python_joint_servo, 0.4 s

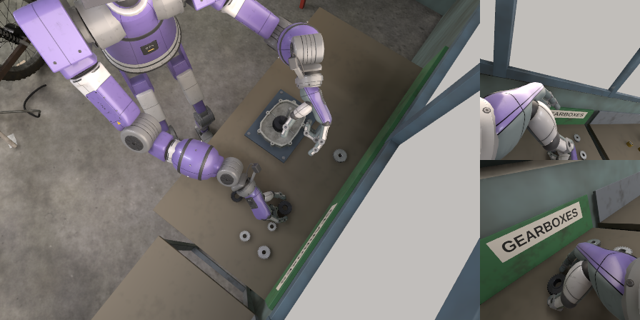R joints 61 -5 -48 54 -9 -32 106, 659 131 15, 35 71 -60, 89 -45 -1, 34, tips 15 13 125, 15 80 126, 6 44 74, -10 41 66. L joints 53 38 -1 119 51 -79 72, 552 202 303, 35 -74 -58, -91 -42 0, 43, tips 15 -7 124, 15 -87 125, 6 -43 74, -10 -40 66. Torso joints 469. Base. Camera 711 -52 1081, -24 13 -96, 49 87 -1
right.servo_j([1.073, -0.084, -0.831, 0.949, -0.152, -0.567, 1.852])
right.gripper.move(0.034)
right.move_thumb(0.015, 0.013, 0.125)
right.move_index(0.015, 0.080, 0.126)
right.move_middle(0.006, 0.044, 0.074)
right.move_ring(-0.010, 0.041, 0.066)
left.servo_j([0.920, 0.655, -0.016, 2.078, 0.886, -1.372, 1.248])
left.gripper.move(0.043)
left.move_thumb(0.015, -0.007, 0.124)
left.move_index(0.015, -0.087, 0.125)
left.move_middle(0.006, -0.043, 0.074)
left.move_ring(-0.010, -0.040, 0.066)
torso.move(0.469)
base.move(0.000, 0.000, 0.000)

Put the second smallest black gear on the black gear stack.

right.servo_j([1.087, -0.080, -0.862, 0.933, -0.154, -0.560, 1.890])
right.gripper.move(0.025)
right.move_thumb(0.015, 0.018, 0.124)
right.move_index(0.015, 0.072, 0.126)
right.move_middle(0.006, 0.043, 0.074)
right.move_ring(-0.010, 0.040, 0.066)
left.servo_j([0.922, 0.655, -0.015, 2.078, 0.888, -1.373, 1.248])
left.gripper.move(0.044)
